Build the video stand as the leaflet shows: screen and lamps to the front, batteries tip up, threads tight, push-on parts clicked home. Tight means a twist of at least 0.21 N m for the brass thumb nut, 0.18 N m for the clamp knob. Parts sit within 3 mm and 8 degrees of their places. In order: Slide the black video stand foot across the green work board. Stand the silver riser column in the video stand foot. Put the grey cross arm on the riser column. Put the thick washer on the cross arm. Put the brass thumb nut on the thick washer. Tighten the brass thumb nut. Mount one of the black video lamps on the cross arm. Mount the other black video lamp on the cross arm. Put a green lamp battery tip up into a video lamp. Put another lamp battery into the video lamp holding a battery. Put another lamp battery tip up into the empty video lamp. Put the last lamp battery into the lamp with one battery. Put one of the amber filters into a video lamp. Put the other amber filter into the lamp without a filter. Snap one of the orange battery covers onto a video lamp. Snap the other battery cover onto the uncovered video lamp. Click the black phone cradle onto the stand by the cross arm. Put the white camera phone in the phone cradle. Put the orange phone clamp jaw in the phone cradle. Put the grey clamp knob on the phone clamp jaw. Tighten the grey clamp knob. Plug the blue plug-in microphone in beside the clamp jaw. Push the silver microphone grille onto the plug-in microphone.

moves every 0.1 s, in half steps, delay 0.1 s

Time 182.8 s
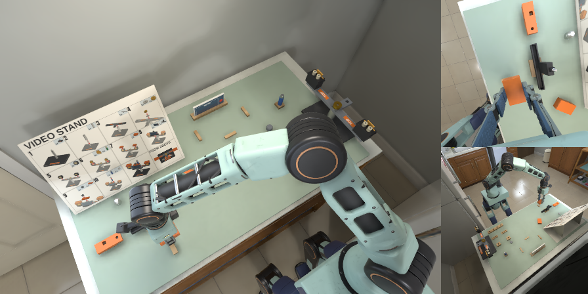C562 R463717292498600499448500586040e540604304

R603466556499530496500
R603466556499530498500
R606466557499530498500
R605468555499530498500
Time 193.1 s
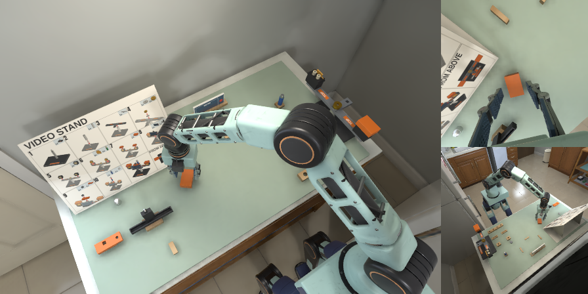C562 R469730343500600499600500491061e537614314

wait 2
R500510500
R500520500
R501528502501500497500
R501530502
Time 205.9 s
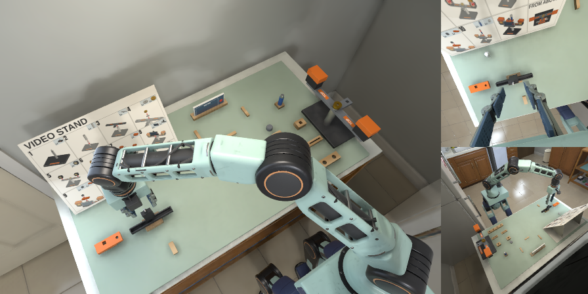C562 R442707307501600500585500552051e526615299

R500500500
R502498499500500500500
hold
R500500500
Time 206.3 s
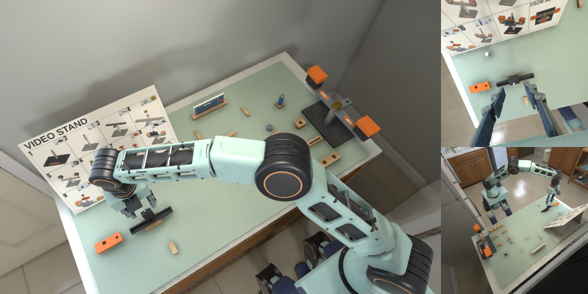C562 R442707306500600500586500552051e526615299

hold
hold
R501516502
R499530503500498500500
R498540501
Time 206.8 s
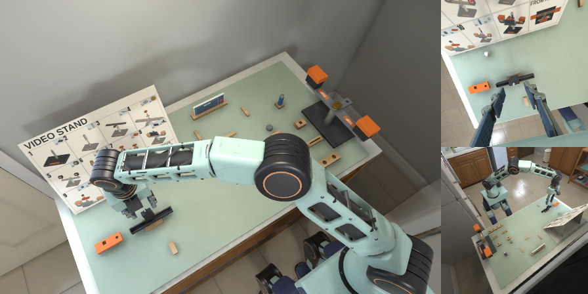C562 R442710307500600500585500552051e526616299

R499538498
R502540499
R501540502
R500538500e493518511
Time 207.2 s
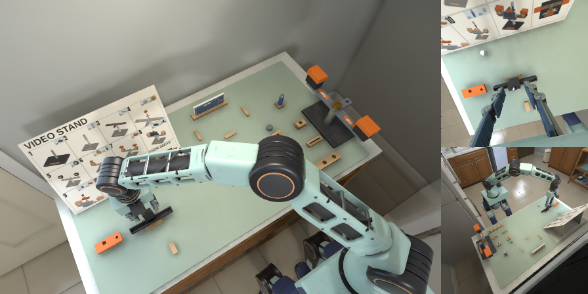C562 R442720307500600500585500553051e524620300

R500532500
R500518500
R500504500
hold
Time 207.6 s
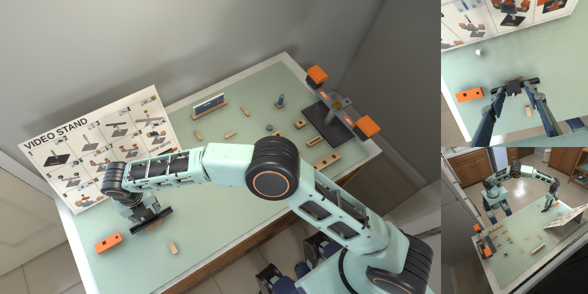C562 R442724307500600500585500553051e523622301

hold
R500500500500500500460
R500500500500500500460
R500500500500500500460
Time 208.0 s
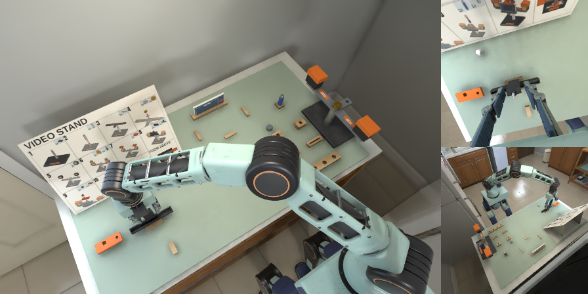C562 R442724307500600500585500553042e523622301

R500500500500500500460
R500500500500500500468
hold
hold
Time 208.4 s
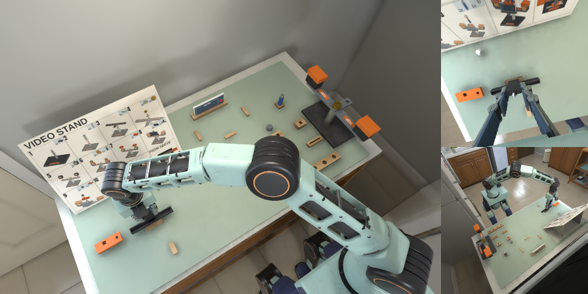C562 R442724307500600500585500553031e523622301

hold
R500484500
R503466501
R513448509500496500500
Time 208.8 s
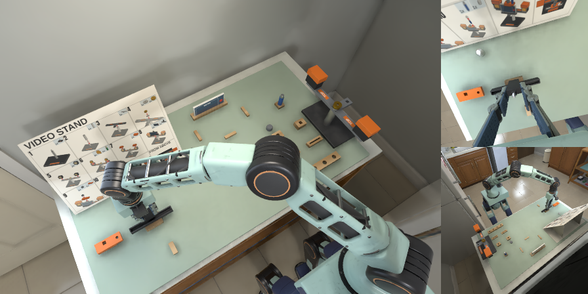C562 R442722307500600500585500553031e524621301

R533440519500492500500
R559438536500486500500
R582444550499478498500
R596452558499474498500
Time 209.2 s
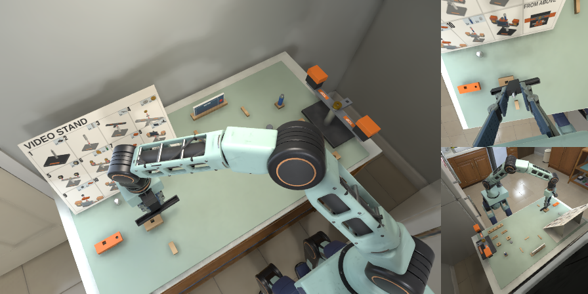C562 R451709312499600500580500559031e532611303

R602458560499474498500
R602462560497474499500e587450523
R603466562499474498500e586456520
R603470562499474498500
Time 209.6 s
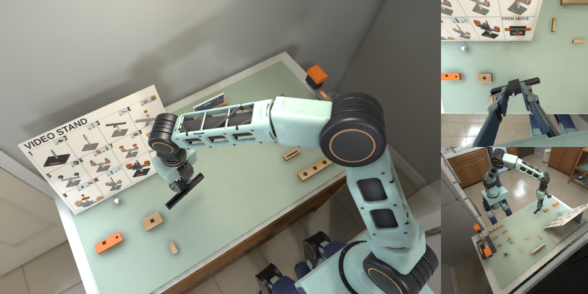C562 R473700325499600500567501574031e551598307

R602472560499472498500
R603474562499472498500
R604474564499474498500
R602476560499474498500
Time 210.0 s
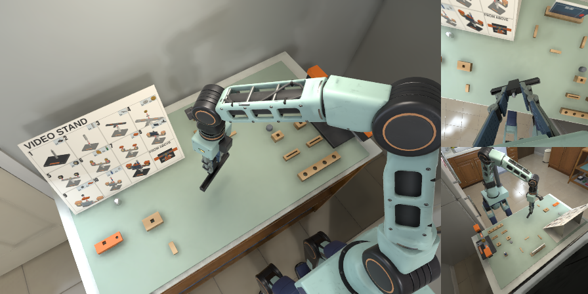C562 R496694339499600500550501587031e569589308

R603478562499474498500
R606480564499472498500
R605480562499472498500
R603482562500474500500e552492492
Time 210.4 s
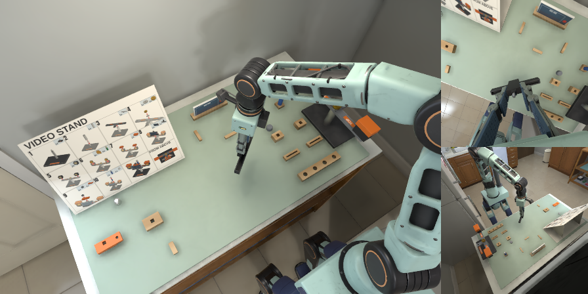C562 R519690353499600499531501595031e582585305

R602484560500474500500e547496498
R607484563501472497500e544498499
R606484564502472499500
R602488560500472500500
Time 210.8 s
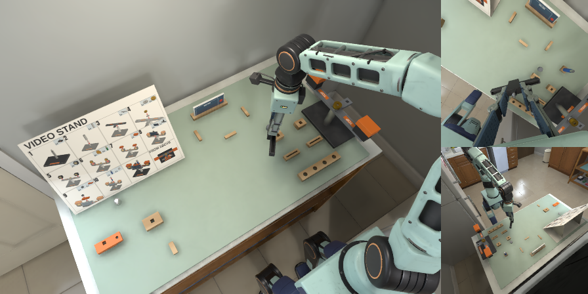C562 R542686367498600499511501599031e593583303

R603488562499472498500
R606490564501472497500
R606492564502474499500
R607494563500474500500
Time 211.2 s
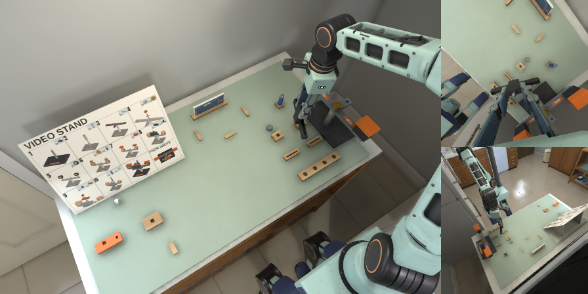C562 R564683380498600499490501599031e601585306

R605496562500472500500
R606500564502472499500e550530533
R605504562502474499500
R606510564502474499500
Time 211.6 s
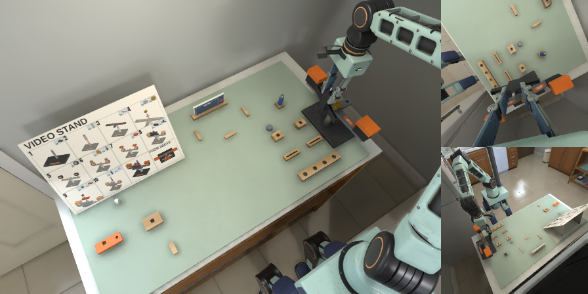C562 R588683394498600498470501595031e612590312

R603516562502474499500
R589528552502476499500
R574538544502480499500
R546540528502488499500
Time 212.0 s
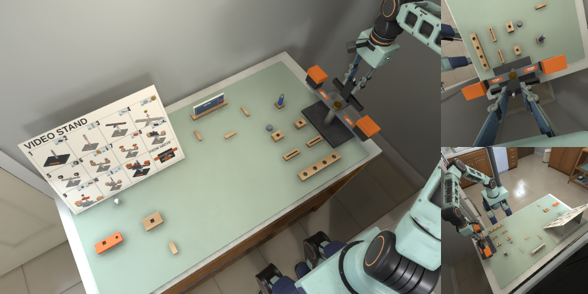C562 R609688407498600498452501588031e621600321

R518534511
R503520501502498499500
hold
hold
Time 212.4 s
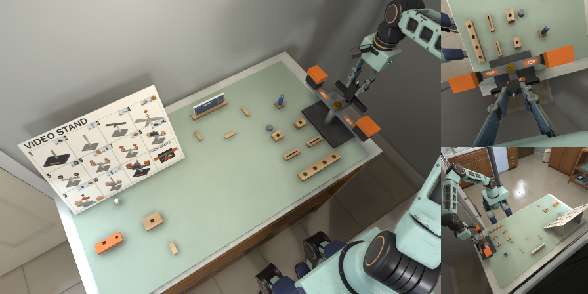C562 R613694409498600499448500586031e624605325

R498498501
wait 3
R500506500
R499514498
R499518498
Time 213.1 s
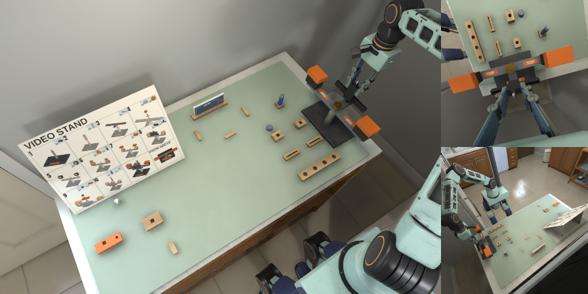C562 R613695409497600499449500586031e625605325

R500514500
R500508500
hold
hold
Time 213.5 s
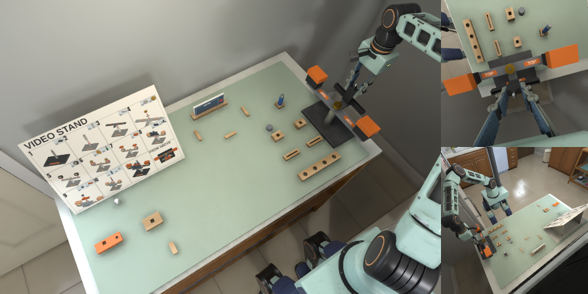C562 R613697409497600499449500586031e625605325

hold
R500506500
R498510501
R498512501
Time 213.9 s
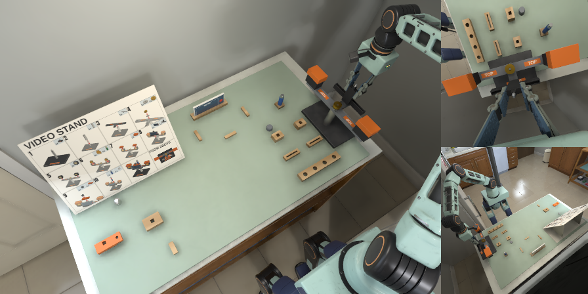C562 R613698409497600499449500586031e625606325

R500512500
hold
hold
hold
R500510500
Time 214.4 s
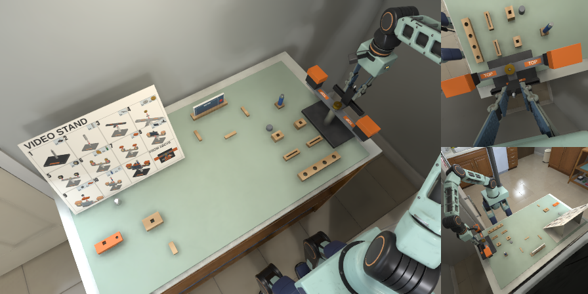C562 R613699409497600499449500586031e625606326

R500514500
R500520500
R498524501
hold
R498522501
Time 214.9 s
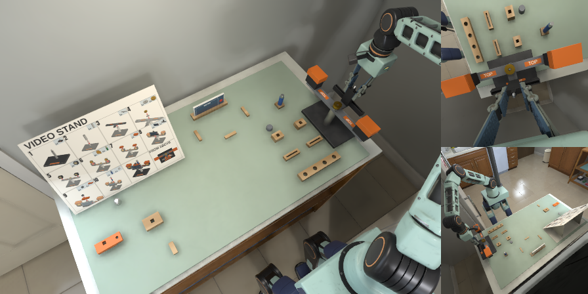C562 R613699409498600499449500586031e625606326

R498514501
R498506501
R498500501
R498498501
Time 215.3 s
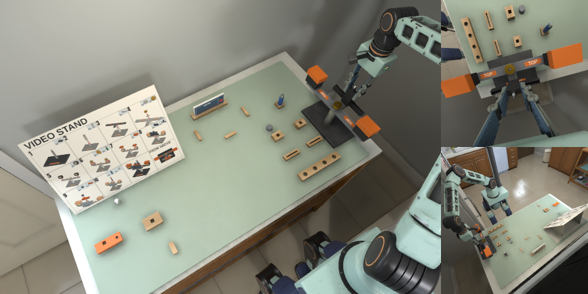C562 R613699409497600499449500586031e625606326

R498496501
hold
hold
R498496501500498500511
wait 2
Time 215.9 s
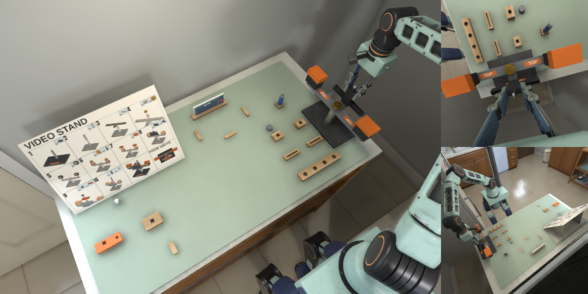C562 R613699409497600499448500586034e625606326

R502502499
hold
hold
hold
R500484500
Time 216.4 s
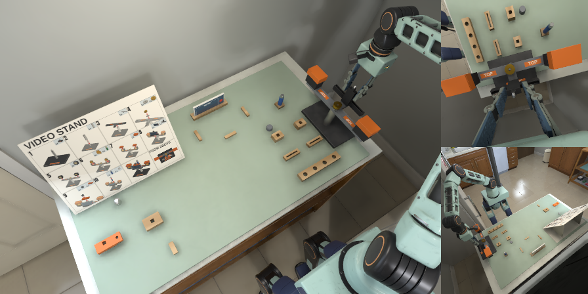C562 R613699409497600499448500585042e625606326

R500466500
R500452500
R496444499498504501500e498492492
R482444501500514500500
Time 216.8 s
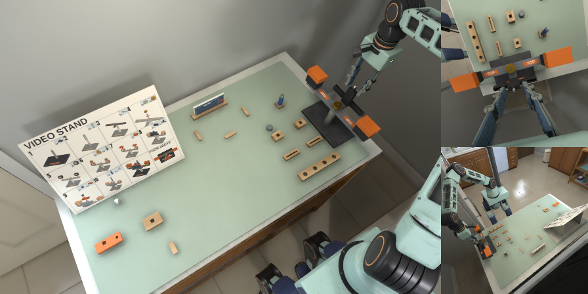C562 R612689409497600499449500586042e624604324

R461454504500530500500
R425474508500556500500
R397496511500578500500
R381508514501588502500
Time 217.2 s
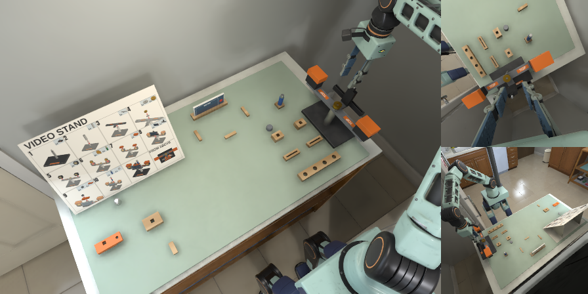C562 R601683410497600500478500598042e619601324

R378514513501592504497
R380520512501592504497
R382524511501590504500
R381526514499592504500
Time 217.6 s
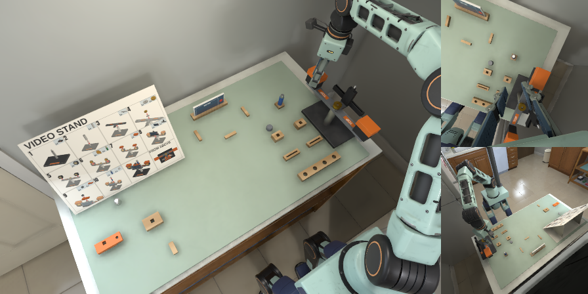C562 R571687413496600503553500585039e600601329

R379528514500592506500
R385530513502588506500
R386530510502590506500e434526518
R385532513500588508500e434534518
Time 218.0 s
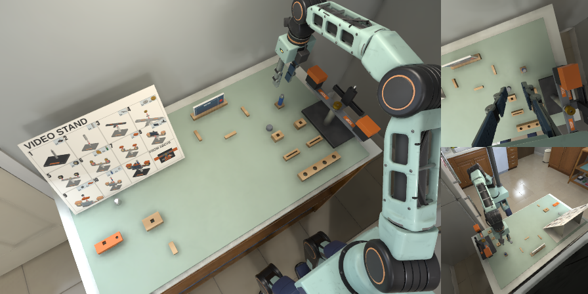C562 R545693416496600505595503532039e584607334

R385538513501588510497
R384540511501588510500
R384540511499588511500
R389544513499584509500
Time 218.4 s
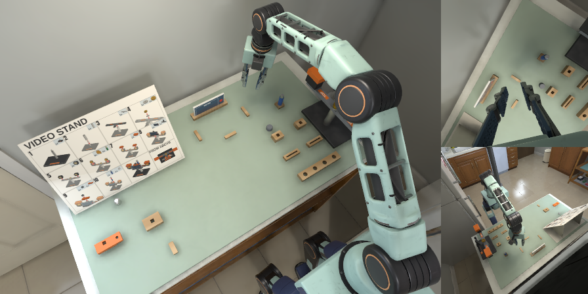C562 R519702419494599508593509466036e566618337

R393550512499582509500
R400552510501576510500
R419552508501562510500
R448544508500540506500
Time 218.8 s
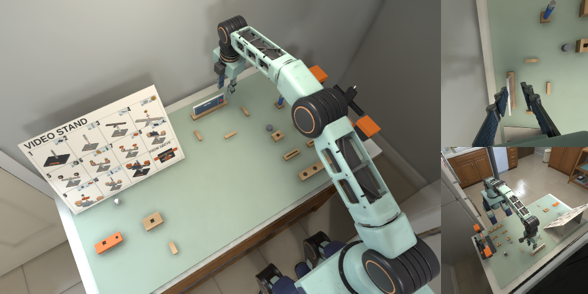C562 R500712420493599510564512425036e553633339

R473534506501522504500
R489518504
R499502503501502502500
hold
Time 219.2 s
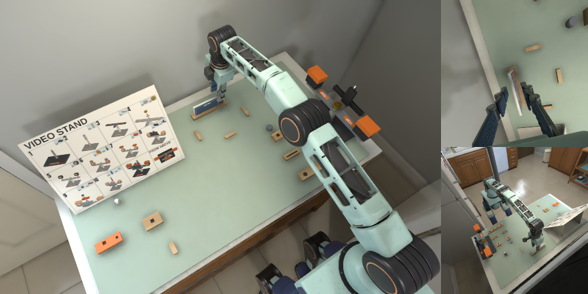C562 R495718421493599511552513416036e548644340

hold
hold
hold
R501516502
R501530504502500499500
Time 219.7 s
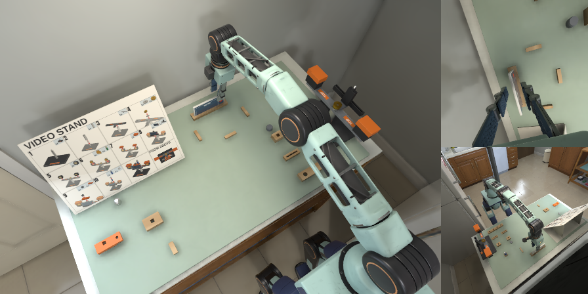C562 R495718421492599511552513416036e548644340

R502538506
R498534507
R497534505
R497530503
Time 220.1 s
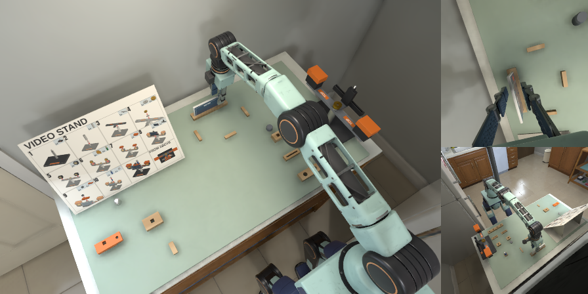C562 R495725422493599512552514416036e548647341

R499516503
R498504501
hold
R500500500500500500464
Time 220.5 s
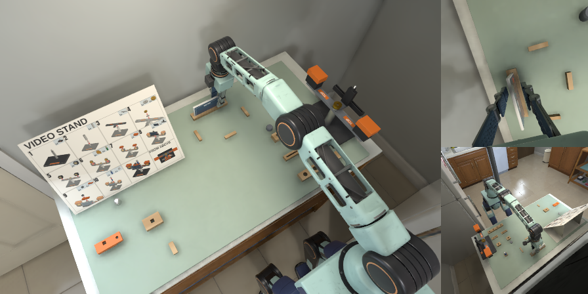C562 R494729423493599512552514416036e547651341

hold
hold
hold
hold
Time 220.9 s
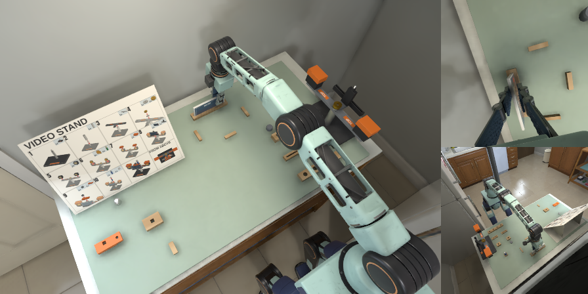C562 R494729423493599512552514416010e547651341

hold
hold
hold
hold
hold
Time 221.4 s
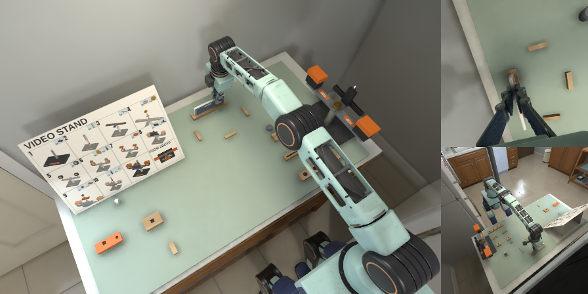C562 R494729423493599512552514416007e547651341

R501482497
R505462496
R518428497500494500500
R537402499500486500500
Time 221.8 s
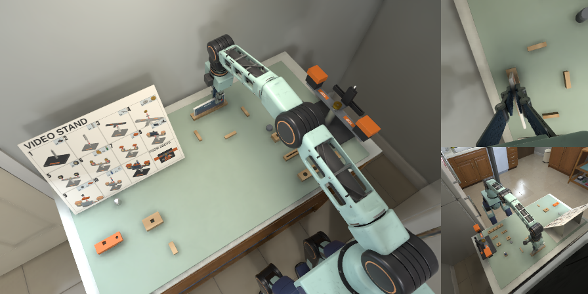C562 R494725422493599512552513416007e547648341

R556400497499480498500
R566398496499476496500
R574392496499474496500
R579396497499472496500
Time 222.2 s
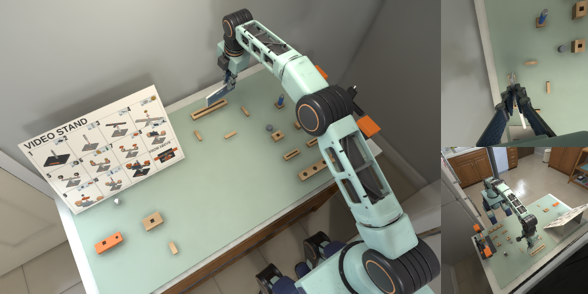C562 R507702422493599511566513426007e555630339

R579402497499470496500
R583402497498468494500
R587406496498468494500
R586410494497468497500
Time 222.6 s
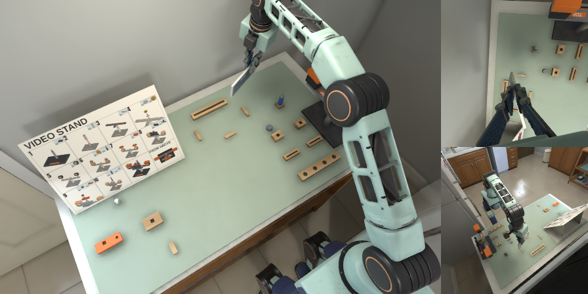C562 R525681421494599509582510443007e566616336

R589410491497468497500
R591414491498468494500
R595418488498466494500
R600418486499464496500
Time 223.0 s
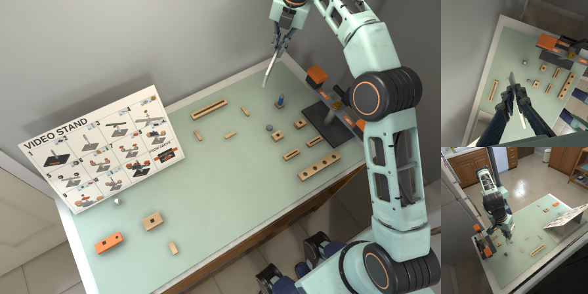C562 R548659419495600506595507469007e578607333

R602424485497462497500
R605430486497460497500
R610440489496458495500
R614452490496458495500
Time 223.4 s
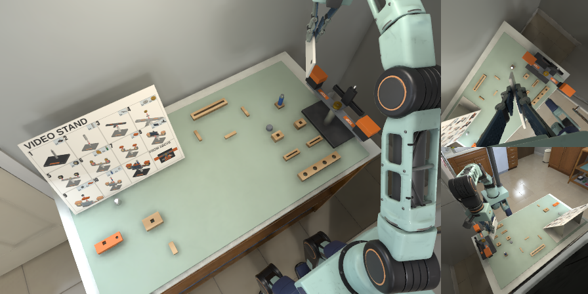C562 R568645416495600504600505495007e586605332

R619472492497456497500
R622498496497454497500
R615534498497456497500
R599568503497462497500e562482479
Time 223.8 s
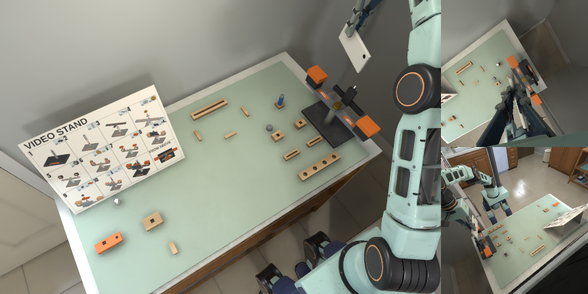C562 R594641415496600501596503528007e596607334

R576594508497470499500
R553608515499478498500
R534616515499486498500
R524622509499492498500
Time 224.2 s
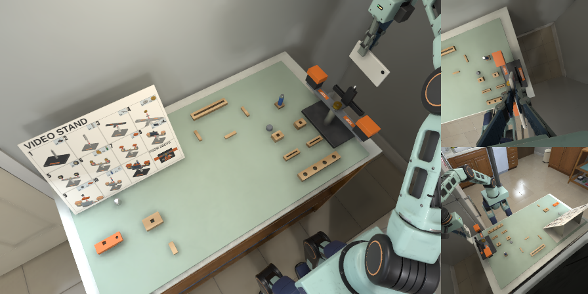C562 R609663417497600499588503548007e608605331

R516614505502496499500
R507600502502498499500
R502574499
R500548500
